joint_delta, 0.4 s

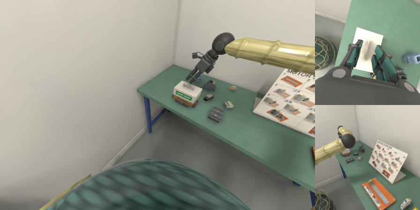R joints 111 37 80 105 109 64 -5, 740 10 190, 13 39 -91, 94 -33 0, 36. Torso joints 467. Base. Camera 126 26 556, 65 22 -73, 33 -95 0

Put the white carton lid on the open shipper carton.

R528521516498536537484572 B500500500
